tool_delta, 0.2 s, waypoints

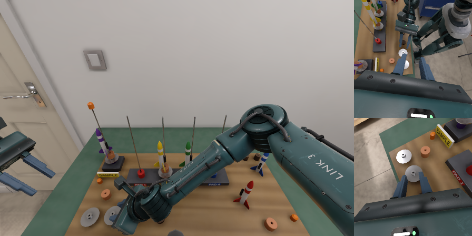R -190 507 202, -68 71 18, 26 0 97, 31. L -325 319 191, 68 71 -18, -25 0 -97, 34. Base. Head 0 35. Camera 576, 0 57 82, 100 0 0

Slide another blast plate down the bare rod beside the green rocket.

R500500516500500500500 B500500500
